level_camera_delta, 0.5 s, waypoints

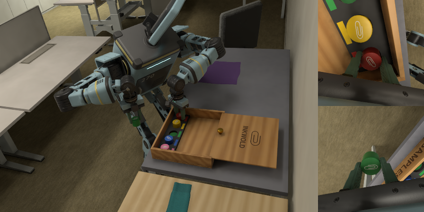R -239 899 1182, 0 100 0, 91 0 42, 40. L -13 977 1276, 1 100 0, -64 1 77, 40. Base. Camera 1017, -8 57 82, 99 13 0

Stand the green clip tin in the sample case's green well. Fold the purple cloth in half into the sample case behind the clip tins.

R501500499500500500488 L500492500500500500515 B500500500
